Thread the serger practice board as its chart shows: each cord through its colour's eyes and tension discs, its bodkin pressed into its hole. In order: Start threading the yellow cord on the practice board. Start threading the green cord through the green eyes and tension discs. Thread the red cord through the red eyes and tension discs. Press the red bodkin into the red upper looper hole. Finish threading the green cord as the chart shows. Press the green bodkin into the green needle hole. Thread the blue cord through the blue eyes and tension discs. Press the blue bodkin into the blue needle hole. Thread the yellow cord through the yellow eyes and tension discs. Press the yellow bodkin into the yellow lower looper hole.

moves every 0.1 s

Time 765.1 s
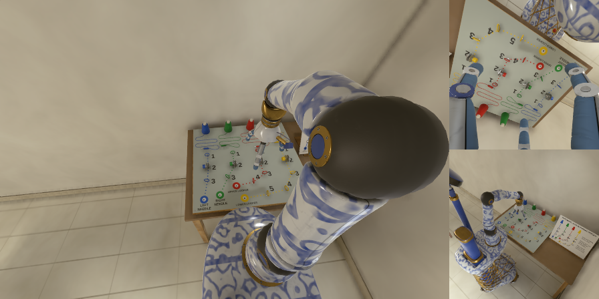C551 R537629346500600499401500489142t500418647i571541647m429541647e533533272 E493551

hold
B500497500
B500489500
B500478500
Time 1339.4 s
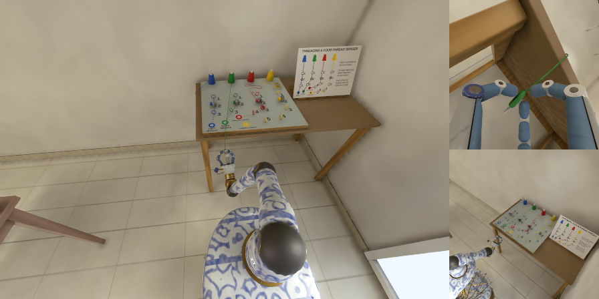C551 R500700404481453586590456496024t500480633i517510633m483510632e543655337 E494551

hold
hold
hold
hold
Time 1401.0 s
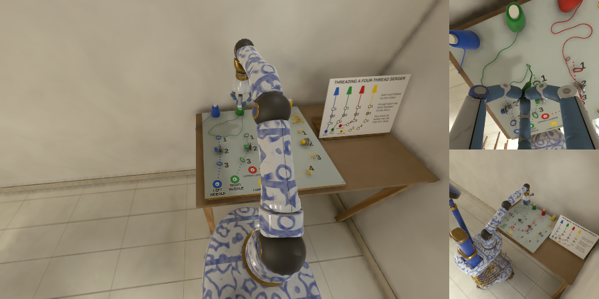C551 R521625414504600501570498429008t500487633i510505631m490508633e530569332 E494551

R501499500499517502500
R500500500499517502500
R500500500500517501500
R500499500500517501500
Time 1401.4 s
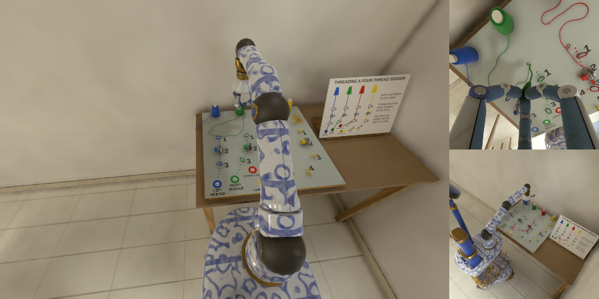C551 R521625414502600500549499413008t500487633i510505631m490508633e529570333 E494551

R500499500500518501500
R500500500500518501500
R500501499500517501500e494498498
R500504500500513501500e488497497
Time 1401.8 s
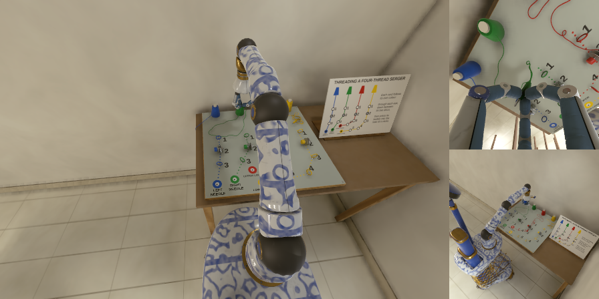C551 R521625413501600500524499403008t500487633i510505631m490508633e528570333 E494551

R499509500501507501500e490496499
R500513500
R501515500500500500500
R500516500
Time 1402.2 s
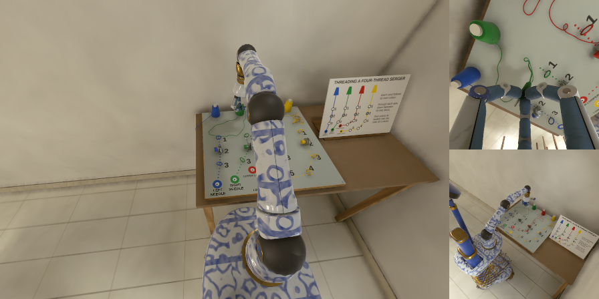C551 R521631414500600500518500402008t500487633i510505631m490508633e526569332 E494551

R500516500
R500515500
R500516500
R500516500
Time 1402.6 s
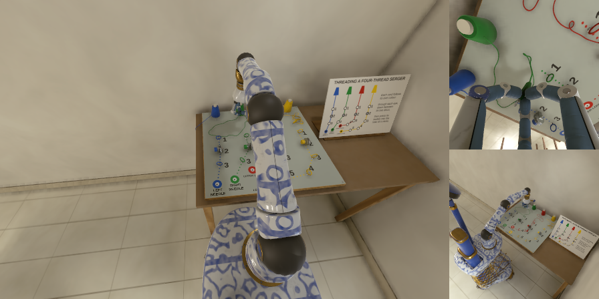C551 R521638414500600500518500402008t500487633i510505631m490508633e525570333 E494551

R500515500
R500515500
R500516500
R500513500
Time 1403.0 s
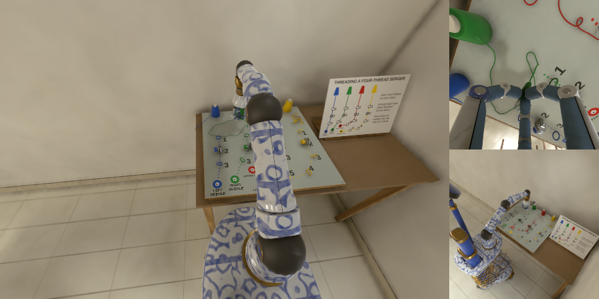C551 R521645414500600500518500402008t500487633i510505631m490508633e525571333 E494551

R500506500
hold
hold
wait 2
R500500500500500499500
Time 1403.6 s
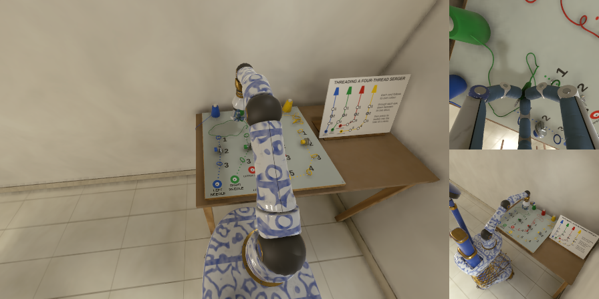C551 R521647414500600500518500402008t500487633i510505631m490508633e525571333 E494551

R497503500500497493500
R493506500499494487500
R490508500499493485500
R491508500498492484500e472515502
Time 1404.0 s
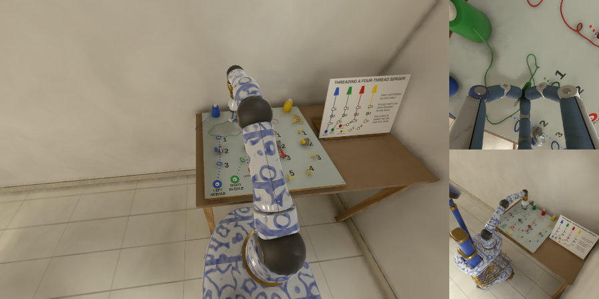C551 R519649414515599499525496403008t500487633i510505631m490508633e518574334 E494551

R492509500498492484500e471518503
R491510500498493484500
R491510500497493484500
R490510499496493484500
